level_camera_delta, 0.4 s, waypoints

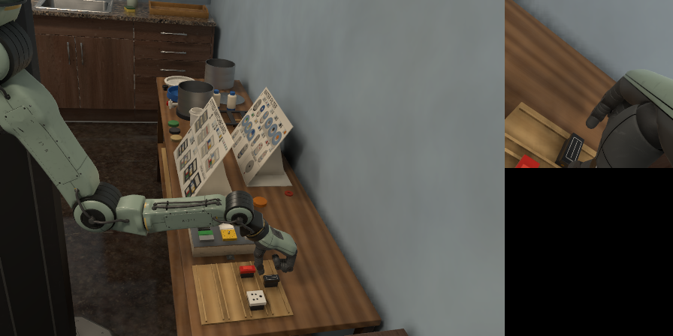R 161 855 949, 2 100 0, 97 -2 23, 32, tips 19 21 148, 20 91 150, 8 53 89, -13 48 80. Base. Camera 927, 6 49 87, 99 -12 0

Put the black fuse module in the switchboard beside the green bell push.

R501533502500500498501t500500500i500500500m500500500r500500500 B500500500
